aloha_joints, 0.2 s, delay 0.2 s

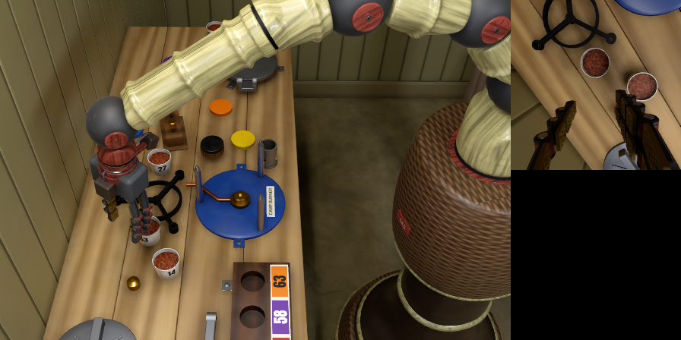R joints 1 40 25 53 -6 58 -40, 804 -31 129, 7 -9 -99, -68 73 -11, 56. Torso joints 268. Camera 748 710 1030, -18 -66 -73, -97 26 0
[0.009, 0.698, 0.431, 0.933, -0.107, 1.008, -0.707, 0.42, 0.268]

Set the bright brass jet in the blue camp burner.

[-0.036, 0.878, 0.366, 0.798, -0.007, 1.107, -0.531, 0.42, 0.268]
